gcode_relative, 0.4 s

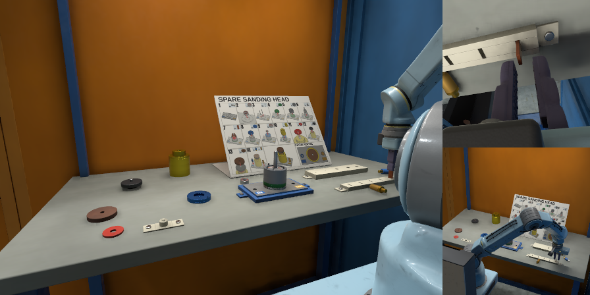R 412 -411 49, 0 -1 -100, 0 -100 1, 15. Camera -29 265 229, 93 -31 -18, -32 -95 -1

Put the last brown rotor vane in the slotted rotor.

G91 G1 X1.4 Y-2.3 Z-7.6
